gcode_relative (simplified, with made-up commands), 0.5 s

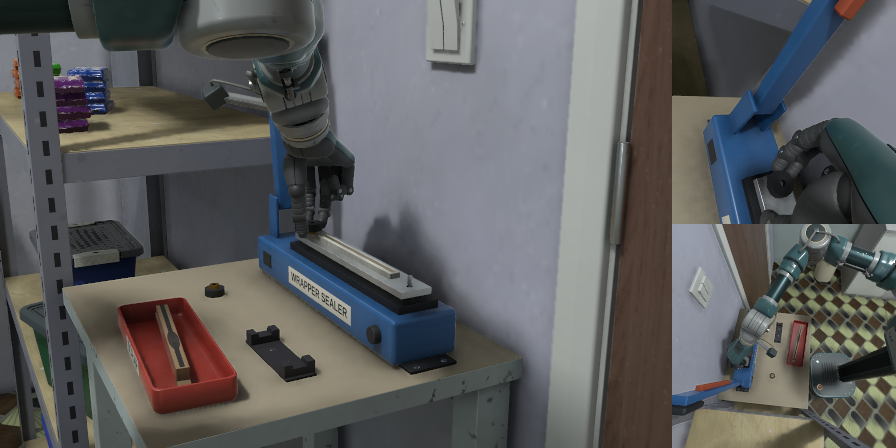R 626 24 94, -1 0 -100, 77 64 0, 36, tips 15 23 124, 25 72 125, 7 76 126, -10 40 66, -21 39 60. Base. Camera 116 -816 350, 53 81 -26, 83 -55 -1

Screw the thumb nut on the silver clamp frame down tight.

G91 G1 X-8.3 Y-28.5 Z-0.2 A0.0 B0.0 C0.0 S32.9
M100 (index) -1.8 -2.2 -0.8
M100 (middle) -0.2 -1.6 -0.9
M100 (base) 0.3 0.0 -0.1
